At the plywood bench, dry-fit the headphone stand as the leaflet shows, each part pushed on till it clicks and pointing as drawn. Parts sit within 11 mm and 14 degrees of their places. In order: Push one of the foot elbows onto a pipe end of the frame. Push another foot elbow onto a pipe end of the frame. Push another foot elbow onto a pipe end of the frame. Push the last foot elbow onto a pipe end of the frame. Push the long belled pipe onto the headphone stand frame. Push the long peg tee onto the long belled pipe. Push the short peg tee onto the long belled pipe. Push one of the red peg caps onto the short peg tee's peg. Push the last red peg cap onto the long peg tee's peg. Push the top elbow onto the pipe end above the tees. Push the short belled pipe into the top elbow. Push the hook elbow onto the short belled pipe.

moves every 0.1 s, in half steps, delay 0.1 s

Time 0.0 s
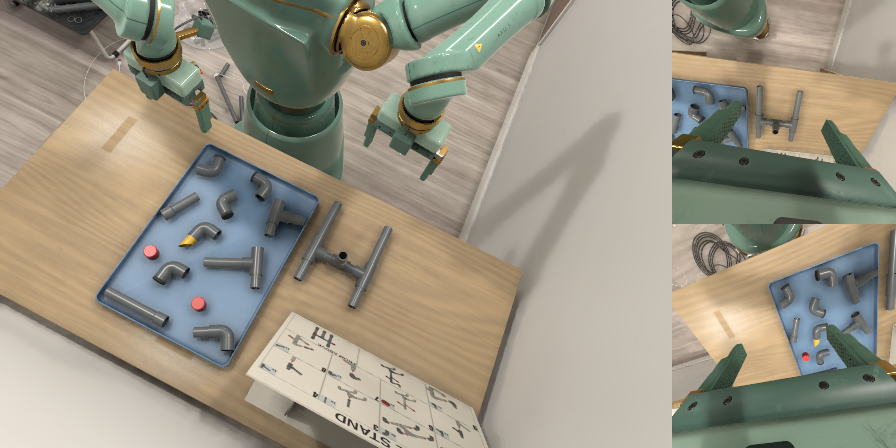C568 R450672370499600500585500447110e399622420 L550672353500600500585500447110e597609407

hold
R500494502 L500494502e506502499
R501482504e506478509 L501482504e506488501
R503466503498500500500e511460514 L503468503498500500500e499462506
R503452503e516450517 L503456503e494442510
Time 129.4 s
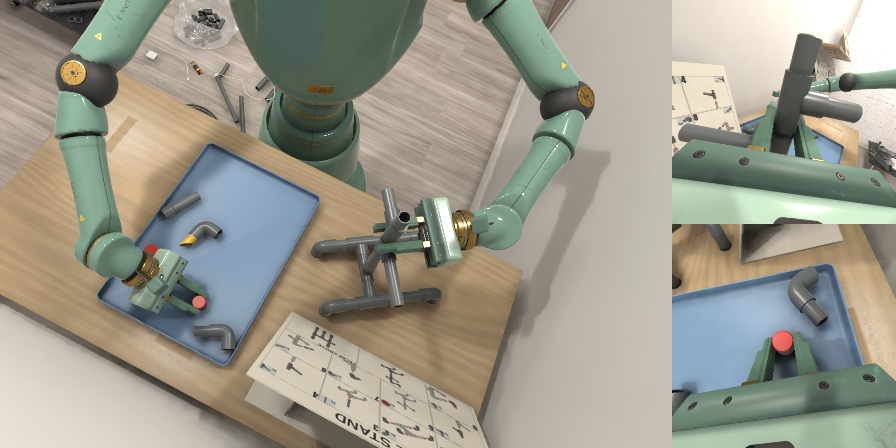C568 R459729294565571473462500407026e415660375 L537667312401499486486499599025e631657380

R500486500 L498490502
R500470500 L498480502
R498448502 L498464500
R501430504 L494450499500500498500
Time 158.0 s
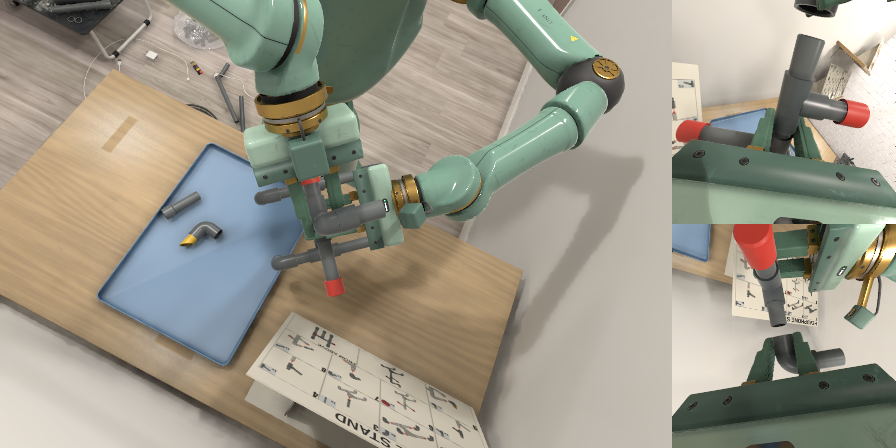C568 R511618296529578444595485528026e440583373 L506644308405526482474464590025e615625362

R500500502
hold
hold
R498504509498504502500
R497510515495506503500
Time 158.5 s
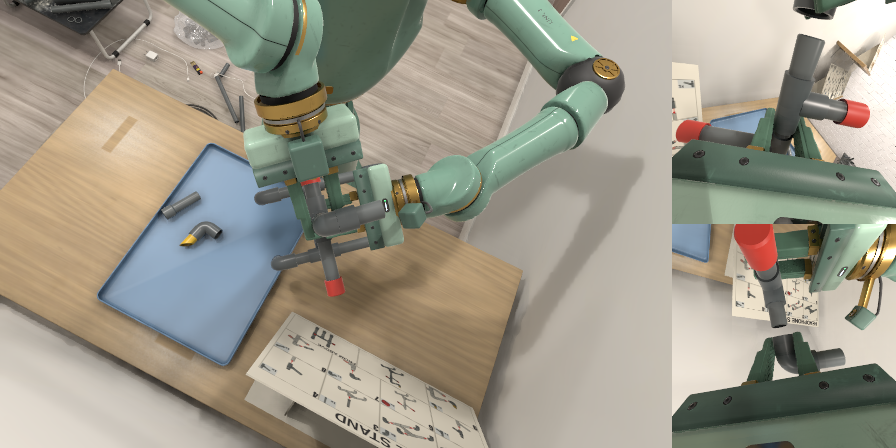C568 R511618296529578444595485528026e441583373 L506644308405526482473464590025e615625362

R499510515
R500510510498502502500
R499512506e503494503
R501512506
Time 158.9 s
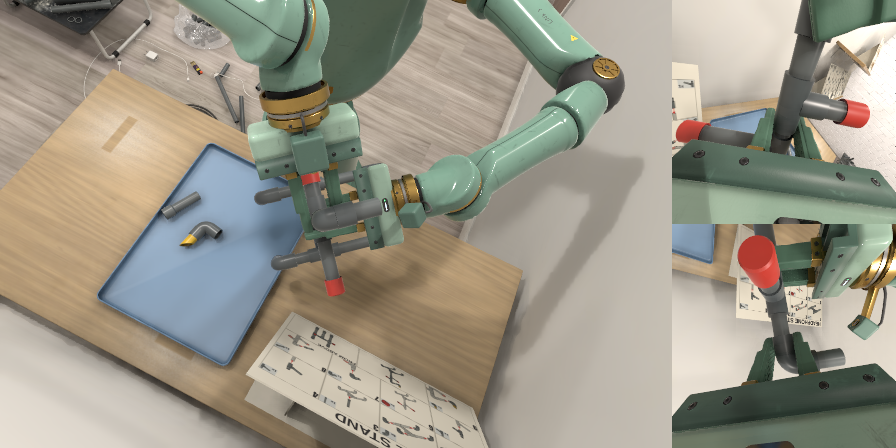C568 R511621298525577441596488525026e440582374 L506644308405526482473464590025e615625362

hold
hold
hold
L500498502502500500500
hold
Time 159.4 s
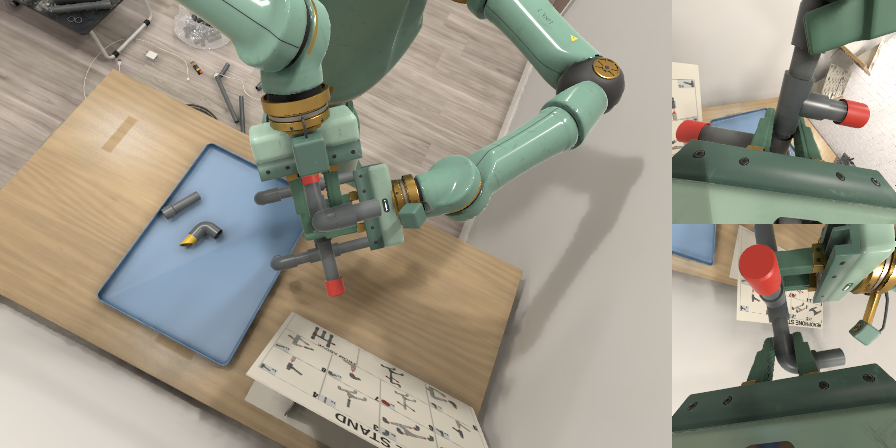C568 R511623298525577441596488525026e440581375 L506644308405526482473464589025e615625362

R499502504
R499506506
R501510506
R502512508 L500496502
R502514508502500500500 L500492500
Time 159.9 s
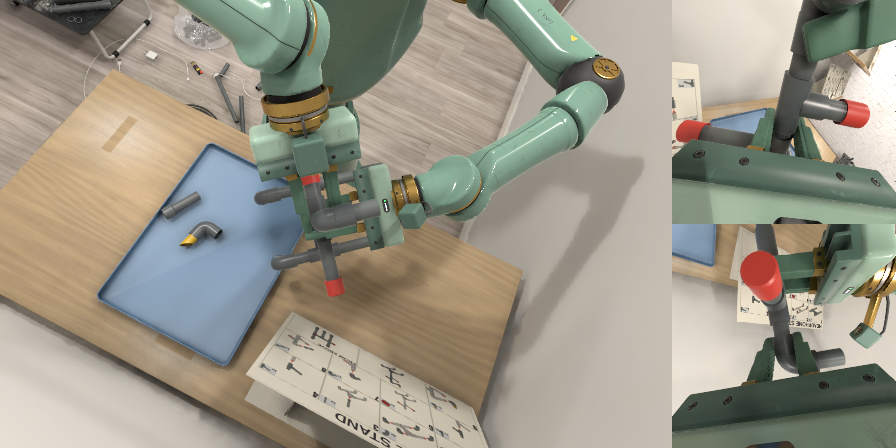C568 R511624299525577441596488525026e439582375 L506644308405526482473464589025e615625362

R501514506 L500488500
R501518506504498501500 L500484498500498502500
R501520506 L501480496
R501520506
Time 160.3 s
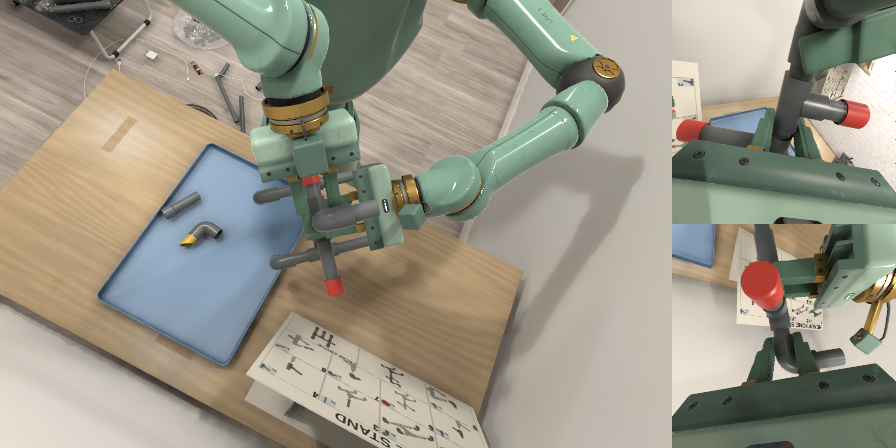C568 R511626299526577441596488526026e439582374 L506644308405526482473463589025e615625362

R501516506 L502480498
R501508506504500501500 L500488500498500500500
R499498504502500502500 L500494502
R499494504500500500500 L501498504
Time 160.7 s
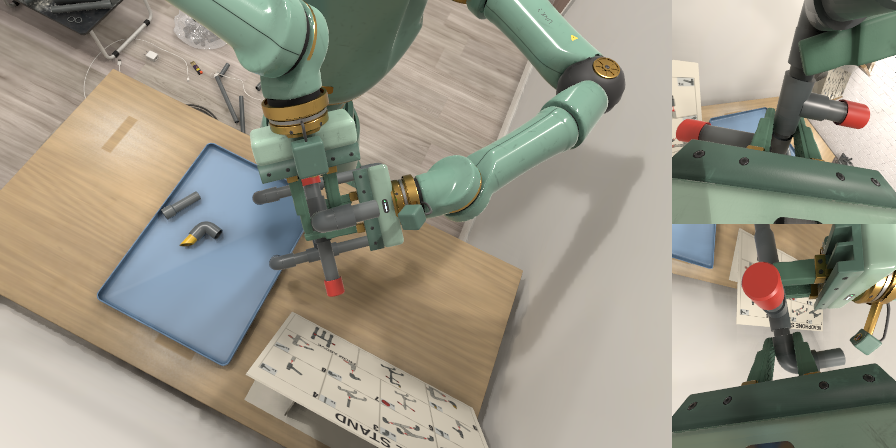C568 R511625299526577441596487526026e439582375 L506644308405527483473463589025e615625362

R498494502 L501500504
hold
R498494500
hold
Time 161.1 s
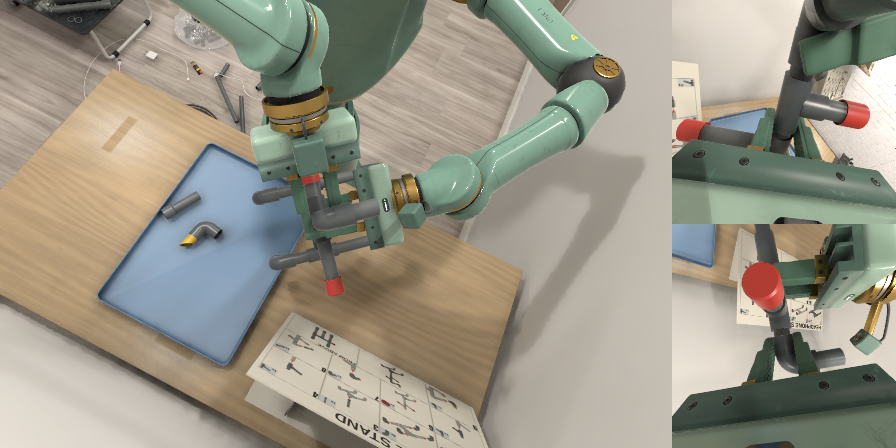C568 R511625300526577441596488526026e439582375 L506644308405526482473463589025e615625362

hold
R498496502 L501500504502500500500
R500498502500500500520 L500498502
hold
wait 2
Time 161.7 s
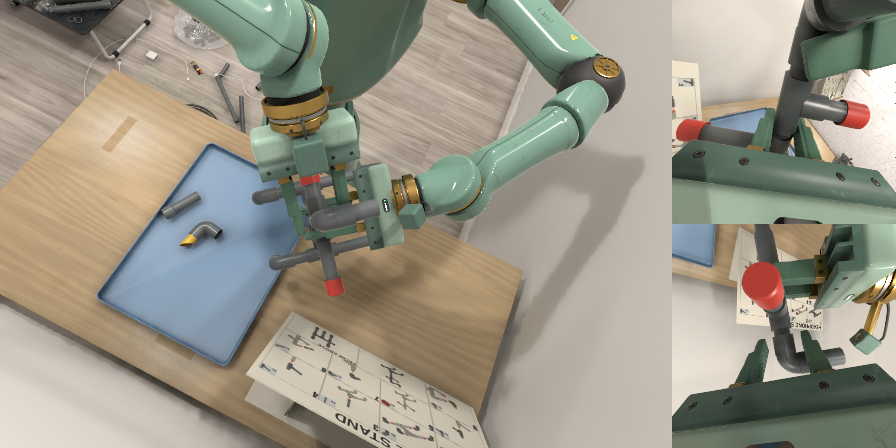C568 R511625299526577441596488526046e439582375 L506644308405527482473463589025e615625362

R499498504
R496492511
R492482518
R488468531
R486462540500502500491
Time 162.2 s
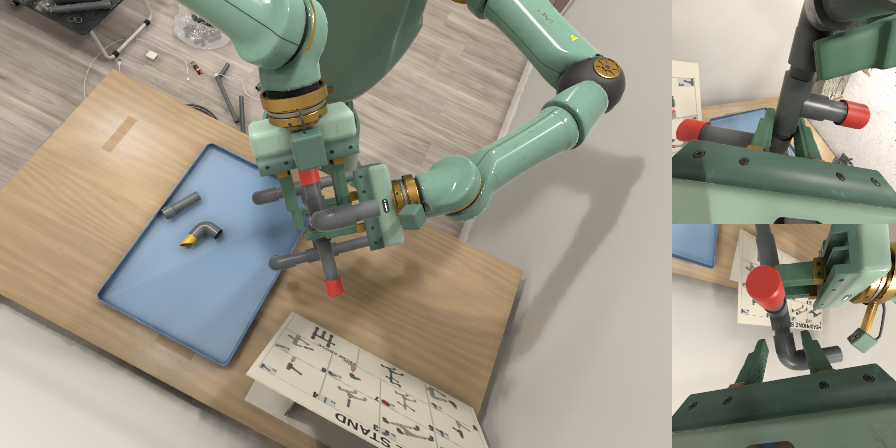C568 R510624301526577441596488526046e437581376 L506644308405526482473463589025e615625362

R485472534500508498500 L505498503
R487490523499516494500 L513500503498504500500
R487516515499534484500 L531508501493510504500
R484534510497552476500 L549514502489518504500
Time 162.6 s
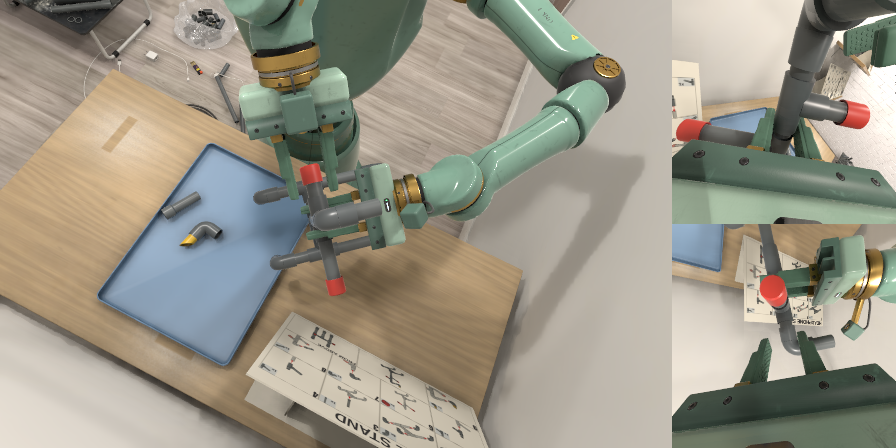C568 R507618308523575438597484517037e433577381 L508645308405526484475464590025e617628363

R480544511496562472500 L562522505485522505500
R476546513496568472500 L570526510483524506500
R472550514496570470500 L570530513481526508500
R471550517496568470500 L571532515481526508500
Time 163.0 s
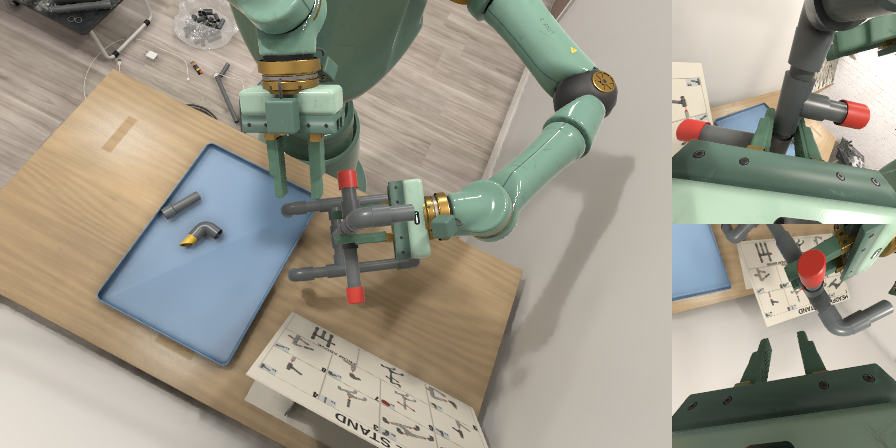C568 R503627310509570429592467479037e435575382 L519649309402521495489474596025e621636366

R469552517496568470500 L572538519481526508500
R465552520496570470500 L572540521483526506500
R464554522494570471500 L569542524483526506500e506516507
R462556523494570471500 L562542523483524506500e501512504
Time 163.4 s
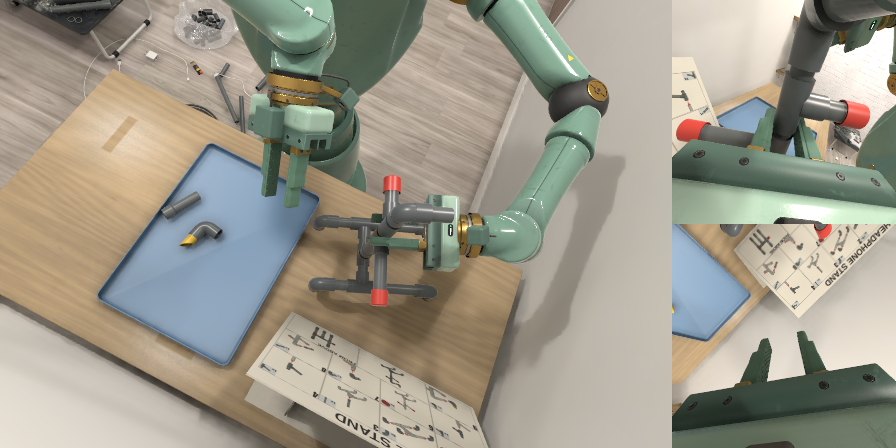C568 R497638313488568427561447441037e441575380 L535657312402516511509488599025e625643369

R460558523495570468500 L545540519489518504500
R460558525496568470500 L525534513494512501500
R459558527496568470500 L510524508496506501500
R457558530496570470500 L503514503496502501522
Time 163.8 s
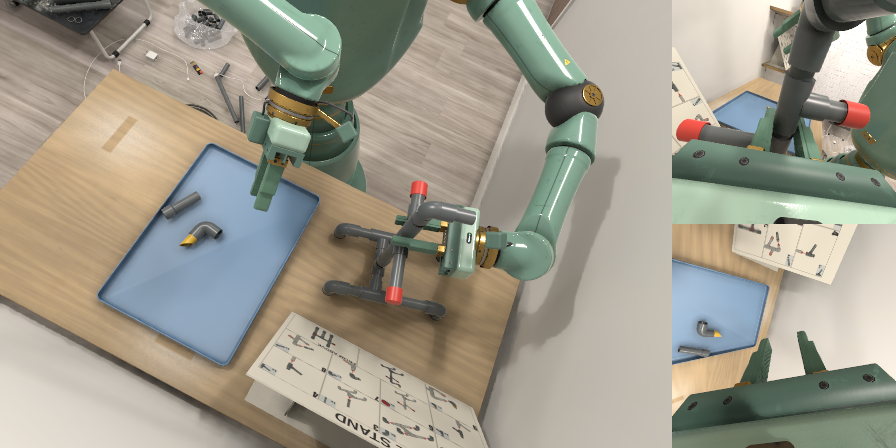C568 R488651318468570436513436424037e445579375 L545666316403514522522497598025e625646370

R455560530496570470500 L500506502
R455562530494570471500
R455562530494568471500
R456562532496568470500
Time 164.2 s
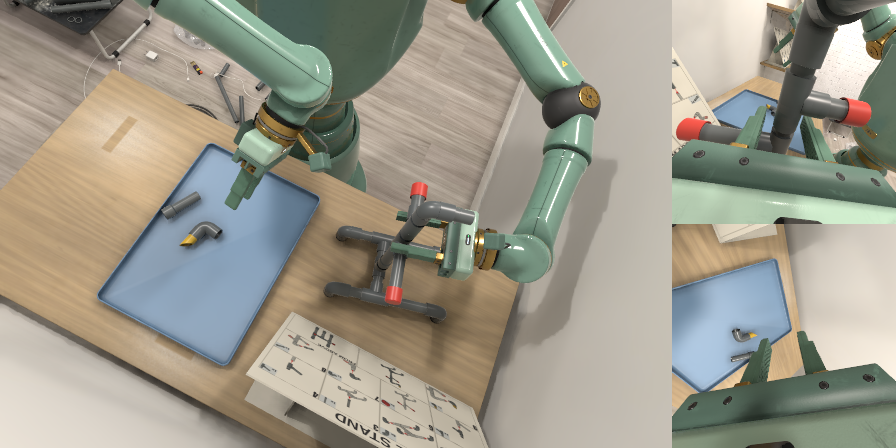C568 R479664324456576452460436434037e443587370 L546668316404514523523499597047e624647370

R454562534495568468500 L510498500
R452562533496568470500 L524496497500500500509
R450564535496568470500 L541492491
R452564533496568470500 L553488489500500498500
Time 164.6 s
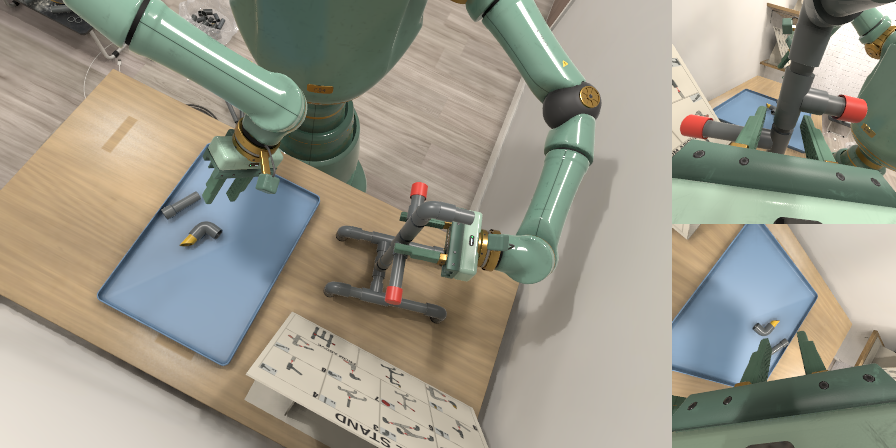C568 R469678331455585472421448468037e433598366 L548668316404514523523499597049e625647370

R452566533494568471500 L545480492497500488500
R450566535496568470500 L529472500495500475500
R448566536496568470500 L510456506491502457500
R446568534493568469500 L502444510487502439500
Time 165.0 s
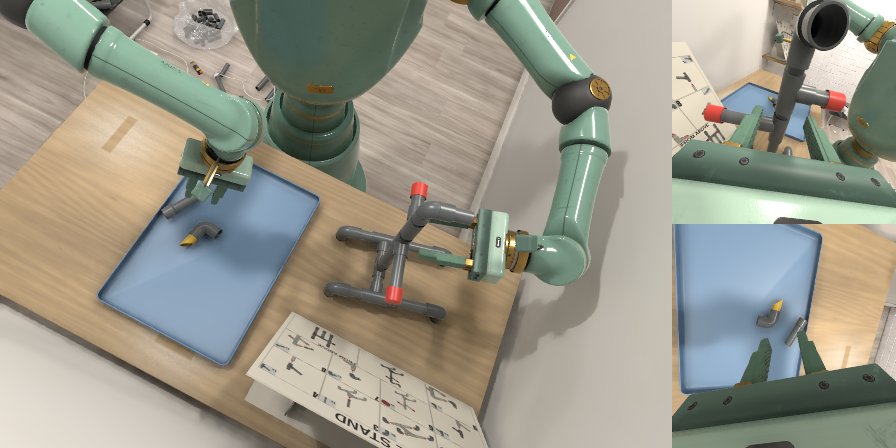C568 R459692338466593489407467514037e416612369 L557664314405523522522499597056e627642371

R444568535493568469500 L498436509485500430500
R446564532496566470500 L499434506484500428500e485386495
R451560529496560474500 L498432502482502426500
R456550526495550478500 L498434498482502426500
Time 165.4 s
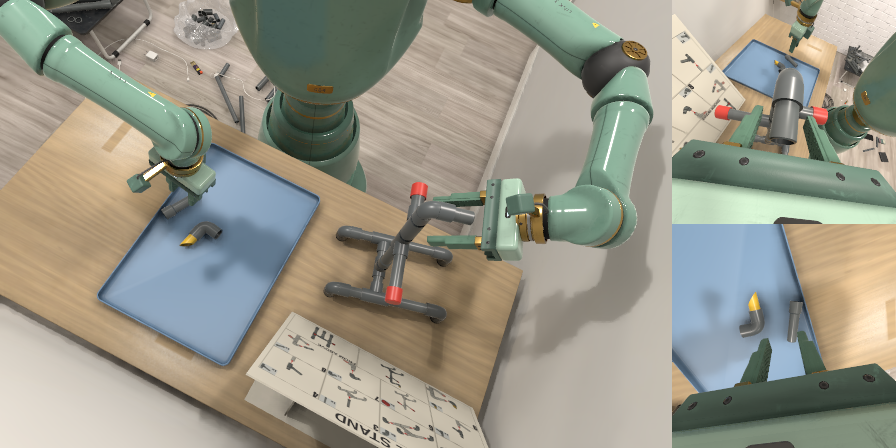C568 R447707345485599498421489560037e398627382 L557652315427566518522498598056e628622371

R471532517497534484500 L495434497484502426500
R486514509498516492500 L497434495484502426500
R497504503 L496440493486502434500
R500500500500500500500 L496450493488502445500
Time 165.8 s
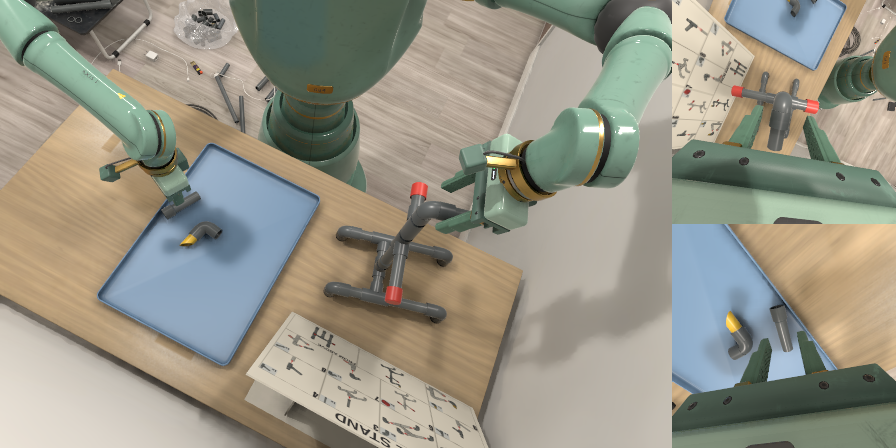C568 R441714349496600498439499579037e390634392 L557638314472596508522499598056e613598369

R500498500500500500500 L497466495492500465500
L498484498496500482500
R502498502
hold
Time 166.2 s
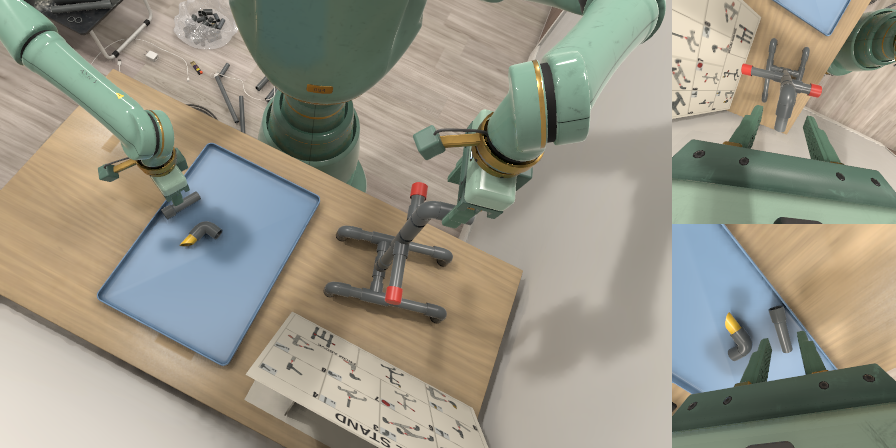C568 R440715349496600498439499579037e390634392 L556630313500600501521499598056e600587369

hold
hold
hold
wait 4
R502508500 L502510502500500500496
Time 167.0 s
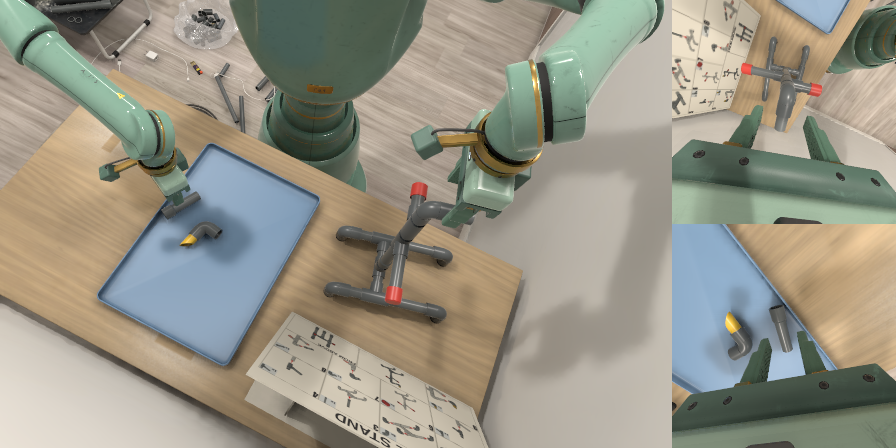C568 R441715349496600498439499579037e390634392 L556631313500600501522499598056e600587369

R502520500 L505522503
R502536498e506510490 L507538503500498498500
R503548497500500498500e510516488 L505552505
R502544498 L503554503
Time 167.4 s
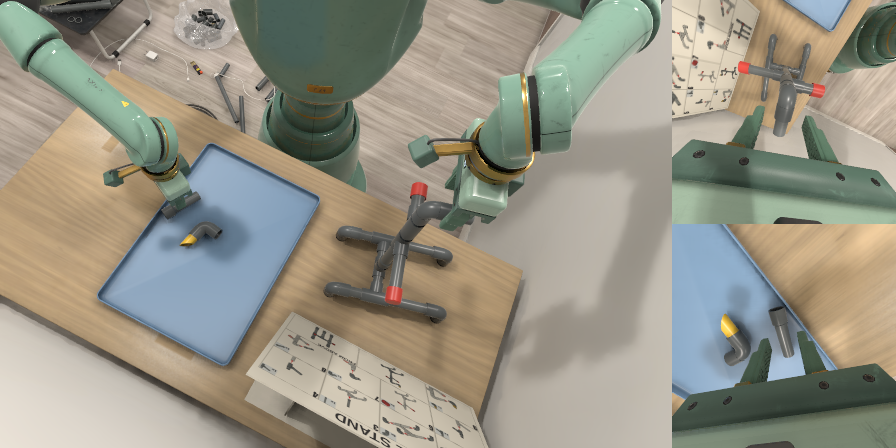C568 R441720348496600498439499579037e391635391 L557637313501600501521499598052e602589368

R500534500 L502544502
R500518500 L500528502
R500508500 L500514502
L500504502
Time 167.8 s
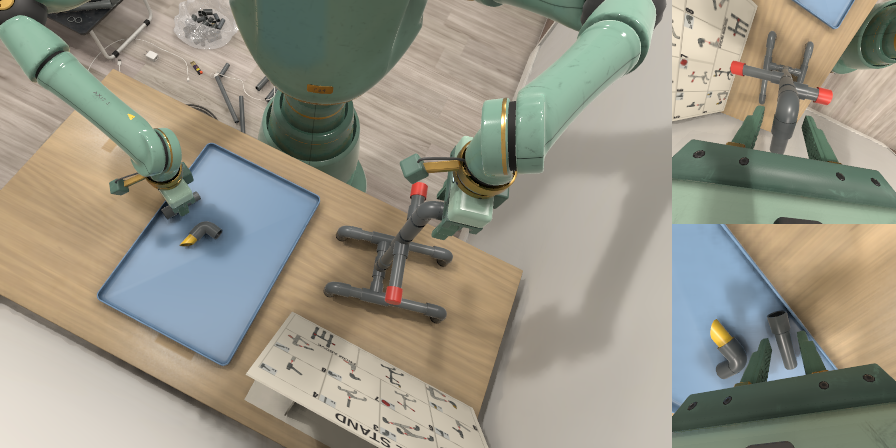C568 R441727348497600498439499579037e393639389 L558645314501600501521499598052e605594367

R502498500
R502498500
R502500500
R502504500
